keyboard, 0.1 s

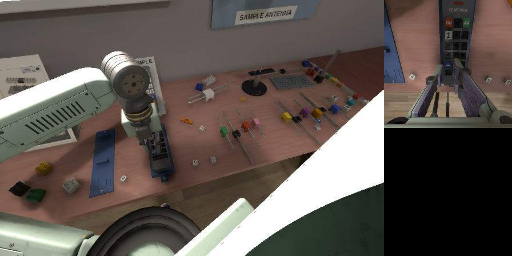R -124 421 270, 0 100 0, 96 0 28, 19. Base. Camera 496, 0 78 63, 100 0 0

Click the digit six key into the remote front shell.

-
